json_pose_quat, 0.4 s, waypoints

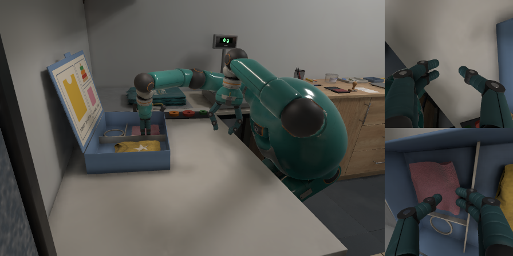R 663 -72 810, -2 -36 -93, 7 93 -36, 24, tips 0 -21 146, 12 20 146, -12 20 146. L 409 170 901, 9 1 -100, 88 -47 7, 35, tips 0 27 145, 12 -26 146, -12 -26 146. Base. Camera 732 903 1243, -25 -88 -40, -97 26 4
{"right": {"position": [0.663, -0.072, 0.810], "rotation": [0.003, -0.034, -0.982, 0.184], "gripper": 0.024, "thumb": [0.000, -0.021, 0.146], "index": [0.012, 0.020, 0.146], "middle": [-0.012, 0.020, 0.146]}, "left": {"position": [0.409, 0.170, 0.901], "rotation": [0.019, 0.856, 0.516, 0.039], "gripper": 0.035, "thumb": [0.000, 0.027, 0.145], "index": [0.012, -0.026, 0.146], "middle": [-0.012, -0.026, 0.146]}, "base": [0.000, 0.000, 0.000]}

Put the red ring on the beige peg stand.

{"right": {"position": [0.660, -0.081, 0.860], "rotation": [-0.025, -0.031, -0.992, 0.118], "gripper": 0.090, "thumb": [0.000, -0.055, 0.146], "index": [0.012, 0.053, 0.147], "middle": [-0.012, 0.054, 0.147]}, "left": {"thumb": [0.000, 0.028, 0.145]}}
